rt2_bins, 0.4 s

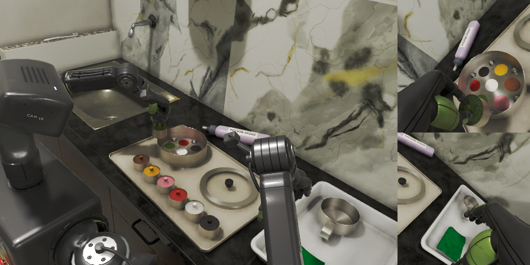R 406 -348 239, 0 0 -100, 100 0 0, 96, tips 15 -12 123, 21 106 124, 4 106 125, -13 107 122, -28 104 102. L 553 214 127, -1 0 -100, -95 32 1, 1, tips 15 -34 124, 16 -56 125, 7 -45 64, -10 -41 57, -22 -41 51. Base. Camera -123 -557 768, 63 54 -55, 68 -73 6

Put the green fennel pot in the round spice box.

0 128 128 128 128 128 128 0 128 128 128 128 128 128 128 128 128 128 128 128 128 128 128 155 120 128 128 127 126 255 128 128 128 128 127 129 128 128 129 128 127 128 128 128 128 128 128 128
